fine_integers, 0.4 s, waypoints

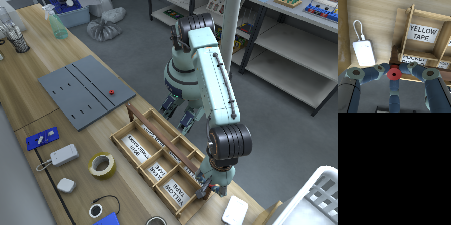R 352 535 173, 0 0 -100, -34 -94 0, 21, tips 0 -18 146, 16 9 146, -16 9 146. Base. Camera 604 620 810, -41 -47 -78, -75 66 0
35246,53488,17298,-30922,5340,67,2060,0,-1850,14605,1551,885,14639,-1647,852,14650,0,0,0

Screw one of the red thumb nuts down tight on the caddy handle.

35212,53516,17259,-30921,-5428,78,3264,0,-2567,14613,2187,1181,14612,-2180,1234,14633,0,1,0
